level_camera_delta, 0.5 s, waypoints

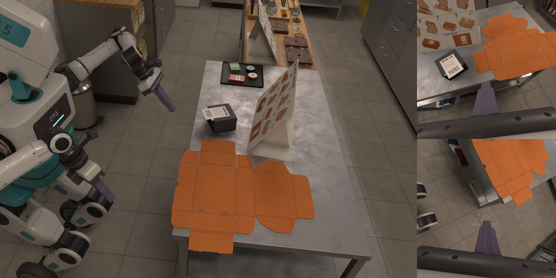R -262 846 659, 39 92 3, 72 -28 -64, 0. L -107 839 1115, 57 81 -13, -22 0 -97, 0. Base. Camera 1023, 3 67 74, 100 -5 0

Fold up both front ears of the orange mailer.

R533494467534590478500 L500500500
